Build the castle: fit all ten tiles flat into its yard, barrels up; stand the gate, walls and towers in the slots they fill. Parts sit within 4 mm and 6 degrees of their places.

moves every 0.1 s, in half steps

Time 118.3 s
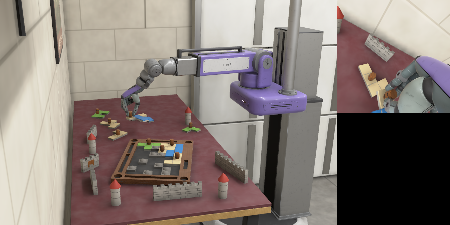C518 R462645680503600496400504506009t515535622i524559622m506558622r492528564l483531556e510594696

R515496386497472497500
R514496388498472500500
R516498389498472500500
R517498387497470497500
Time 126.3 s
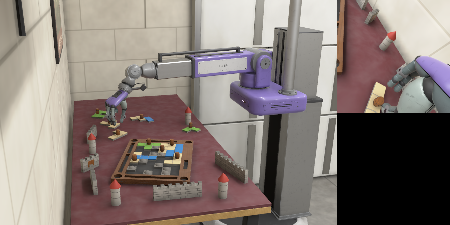C518 R447651674500600500428500430029t514526622i523570623m507570622r491532578l482532570e489600704

hold
hold
R502520500
R502540500
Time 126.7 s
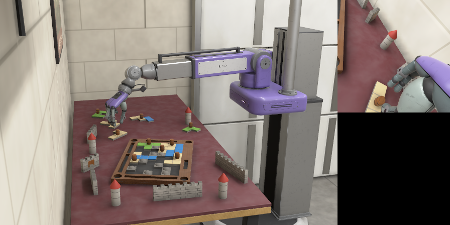C518 R447652674500600500428500430029t514526622i523570623m507570622r491532578l482532570e489601704

R501548502
R500540502t501502500i500499500m500499500
R501528502t501505500i500495500m500496500
R501516502
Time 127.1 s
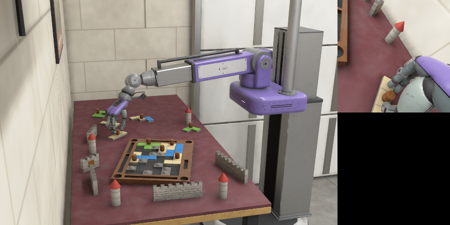C518 R447661674500600500428500430024t515528622i523567623m507567622r491532578l482532570e488608704

R501506502t500505500i500495500m500496500
R501502502t500504500i500495500m500496501
Rt500504500i500495499m500496500
Rt500504500i500495499m500496500
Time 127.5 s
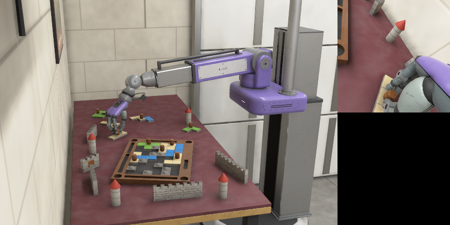C518 R447662674500600500428500430014t515533622i523561623m507563623r491532578l482532570e489610704

Rt500504500m500495500
Rt500499500i500503501m500495500
Rt500501499m500500499
Rt501510497i500499500m499497498r500499498l500500499
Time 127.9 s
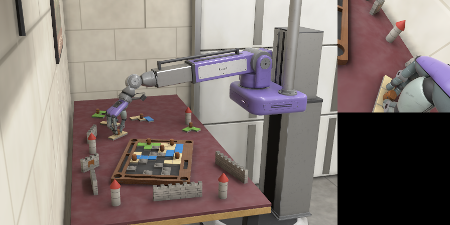C518 R447662674500600500428500430014t515533622i523563623m507561623r491532578l482532570e488610704

Rt501517494i499493499m499495497r500499496l501499496
R500494500t500510497i500496499m500496498l502499496
R500484500t500509497i499495499m500493498r500499496l502500496
R505468495t500511496i499495499m500492497r500499496l502500496
